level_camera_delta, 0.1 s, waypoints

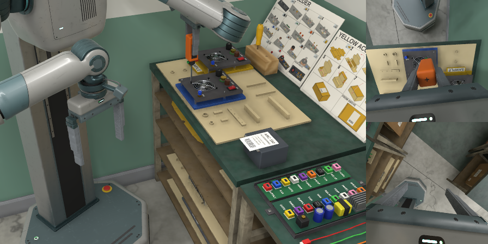R -207 728 939, 0 100 0, -64 0 -77, 128. L 46 820 1717, 1 100 0, -46 0 89, 42. Base. Camera 1027, 1 57 82, 100 -1 0

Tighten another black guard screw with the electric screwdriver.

R500500500500500500500 L500504500500501500490 B500500500
